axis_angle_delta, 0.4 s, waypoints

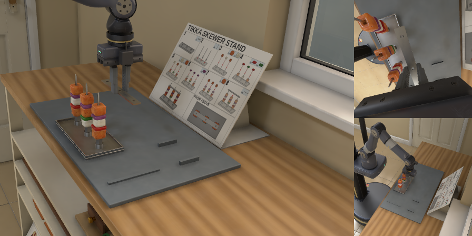R 535 -94 170, 0 0 -100, 100 0 0, 22. Base. Camera 56 -1072 585, 51 75 -42, 84 -54 6

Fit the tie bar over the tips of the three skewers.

position: -4.0 5.3 3.2; rotation: 0.63 0.77 -0.12 0.4; gripper: 1.2
base: 0.0 0.0 0.0
